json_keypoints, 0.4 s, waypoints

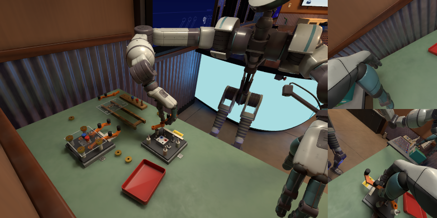R 624 -241 112, 0 -1 -100, -8 100 -1, 8, tips 22 43 154, 33 72 154, 9 71 154. L 811 219 240, 0 0 -100, -100 0 0, 119, tips 21 14 152, 30 -130 154, 6 -130 154. Base. Camera 1167 80 600, -70 -43 -56, -55 84 4
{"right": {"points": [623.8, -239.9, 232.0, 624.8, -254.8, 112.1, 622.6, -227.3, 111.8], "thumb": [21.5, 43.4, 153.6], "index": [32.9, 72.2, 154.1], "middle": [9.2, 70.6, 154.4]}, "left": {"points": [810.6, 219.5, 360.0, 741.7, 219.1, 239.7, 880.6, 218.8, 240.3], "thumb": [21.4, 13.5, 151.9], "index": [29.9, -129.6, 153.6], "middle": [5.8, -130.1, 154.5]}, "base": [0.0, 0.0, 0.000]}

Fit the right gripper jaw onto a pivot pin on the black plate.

{"right": {"points": [623.6, -232.6, 214.8, 623.6, -243.2, 94.9, 620.5, -223.4, 94.8], "thumb": [21.7, 60.9, 148.2], "index": [31.7, 64.7, 151.4], "middle": [8.4, 61.5, 150.3]}, "left": {"points": [810.1, 219.8, 360.9, 741.3, 219.3, 240.6, 880.3, 219.0, 241.3]}, "base": [0.0, 0.1, 0.000]}
